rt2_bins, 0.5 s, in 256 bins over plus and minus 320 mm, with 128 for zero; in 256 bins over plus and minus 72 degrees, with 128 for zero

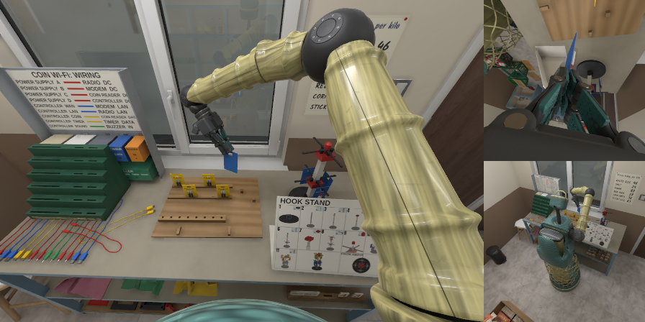R 718 71 358, -29 -53 -80, 89 -45 -3, 1. Base. Camera 136 1 772, 77 1 -63, 1 -100 0

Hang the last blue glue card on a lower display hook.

0 125 87 128 128 128 190 255 128 128 128
